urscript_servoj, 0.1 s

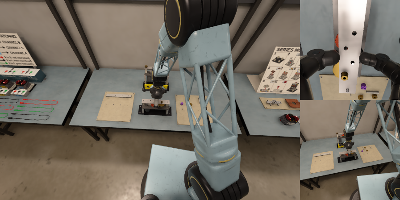R joints -34 34 -7 121 14 25 9, 542 263 1001, -1 3 -100, 99 12 0, 32, tips 0 -29 158, 30 95 177, 0 26 160, -30 95 176. Torso joints 651. Base. Camera 11 216 1791, 56 10 -82, 17 -98 0
servoj([-0.5864, 0.6003, -0.1211, 2.1165, 0.2369, 0.4300, 0.1537])
rq_move(201)
set_thumb([0.000, -0.029, 0.158])
set_index([0.030, 0.095, 0.177])
set_middle([0.000, 0.026, 0.160])
set_ring([-0.030, 0.095, 0.176])
set_torso([0.651])
set_base([0.000, 0.000, 0.0000])

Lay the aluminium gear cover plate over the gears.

servoj([-0.5858, 0.5955, -0.1223, 2.1177, 0.2356, 0.4336, 0.1533])
rq_move(187)
set_thumb([0.000, -0.034, 0.158])
set_index([0.030, 0.103, 0.172])
set_middle([0.000, 0.031, 0.160])
set_ring([-0.030, 0.103, 0.172])
